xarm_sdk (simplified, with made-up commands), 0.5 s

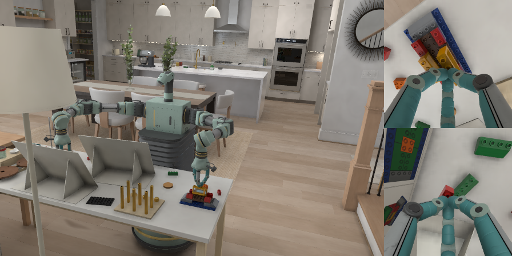R 566 -449 105, 0 0 -100, -100 8 0, 0, tips 0 -8 147, 6 4 148, -6 4 147. L 584 413 120, 0 0 -100, 100 2 0, 0, tips 0 7 147, 6 -4 147, -6 -4 147. Base. Camera 1898 772 833, -91 -29 -29, -31 95 5
right.set_servo_cartesian([565.6, -449.0, 105.3, -179.9, 0.0, -94.6])
right.set_gripper_position(0)
right.move_thumb(0.0, -7.6, 147.0)
right.move_index(5.5, 3.7, 147.5)
right.move_middle(-6.0, 4.0, 147.4)
left.set_servo_cartesian([583.8, 412.7, 120.0, 180.0, 0.1, 91.1])
left.set_gripper_position(0)
left.move_thumb(0.0, 7.4, 146.9)
left.move_index(5.5, -3.9, 147.0)
left.move_middle(-6.2, -4.1, 147.0)
base.move(0.0, 0.0, 0.0)

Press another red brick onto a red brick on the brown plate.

right.set_servo_cartesian([565.7, -448.8, 105.1, -179.9, 0.0, -94.6])
right.move_thumb(0.0, 1.7, 142.5)
right.move_index(-6.6, -3.6, 139.8)
right.move_middle(6.4, -3.4, 139.9)
left.set_servo_cartesian([583.6, 414.1, 115.6, 179.7, 0.0, 91.2])
left.move_thumb(0.0, -0.5, 143.2)
left.move_index(-3.5, 2.1, 142.0)
left.move_middle(2.8, 1.9, 142.0)
base.move(0.1, 0.2, 0.0)
